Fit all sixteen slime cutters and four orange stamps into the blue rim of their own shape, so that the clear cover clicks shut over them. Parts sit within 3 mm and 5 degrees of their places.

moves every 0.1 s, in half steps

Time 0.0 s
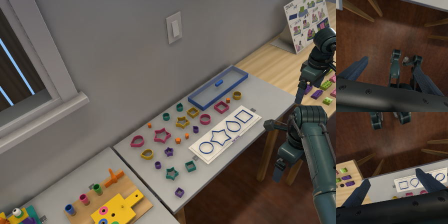C546 R607671423500600500423500436110e681629424 L570677354499600500577501564110e564629279

hold
B503501500
B510502501
B520505501
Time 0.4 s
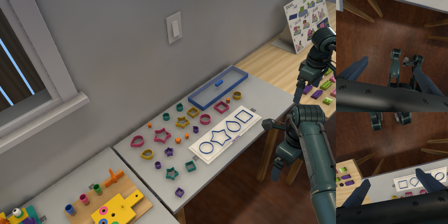C546 R605671425499600500423500436110e680629425 L568677355499600500577501564110e562629280

B531507502
B540509502
B548511503
B554513503
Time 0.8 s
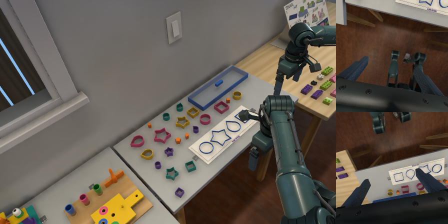C546 R591671434499600500423500436110e666629435 L555677365499600500577501564110e549629290

B559514503
B562514503
B564515504
B565515504
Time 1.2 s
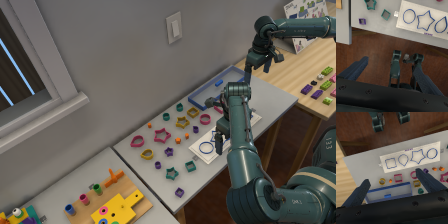C546 R565671453500600500424500435110e642629452 L530677383499600500576501565110e528629306

B563515503
B560514503
B555513503
B549511503
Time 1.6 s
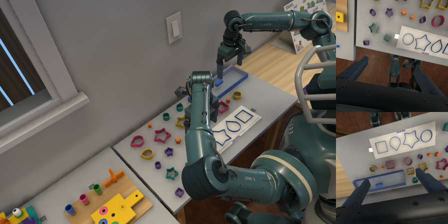C546 R542671468500600500425500434110e619629469 L508678398499600500575501566110e506629321

B542510502
B533508502
B524505502
B514503501
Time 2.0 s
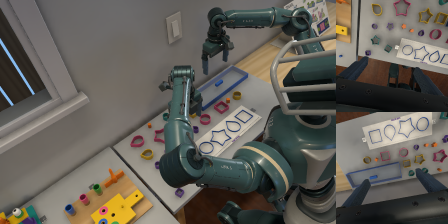C546 R531671476500600500425500434110e606629478 L496678405499600500575501566110e493629330

hold
hold
hold
hold
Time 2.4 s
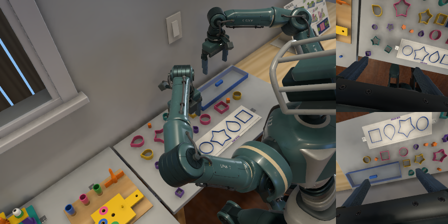C546 R531671476500600500425500434110e605629479 L497677405499600500575501566110e492629330

hold
hold
hold
hold
L494498497502498500500
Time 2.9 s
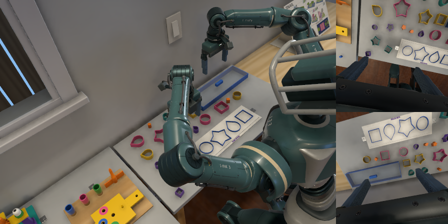C546 R530671476500600500425500434110e605629479 L496677405499600500575501566110e492629330

L489494495504496501500
L483492492506494499500
L475488491508492499500e503508476
L470486486510492497500e506508470
